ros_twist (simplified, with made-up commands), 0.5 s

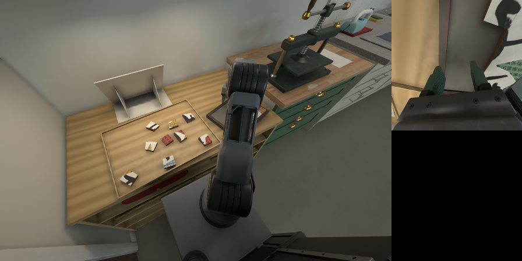R 490 -334 65, 1 -1 -100, -81 -59 0, 54. Base. Head -27 54. Camera 5 133 666, 52 -27 -81, -46 -89 0

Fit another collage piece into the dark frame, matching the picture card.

twist: {linear: {x: 0.038, y: 0.239, z: 0.001}, angular: {x: -0.01, y: 0.00, z: 0.80}}
gripper: {position: 0.054}
cmd_vel: {linear: {x: 0.000, y: 0.000}, angular: {z: 0.000}}
head: {pan: 0.00, tilt: 0.00}
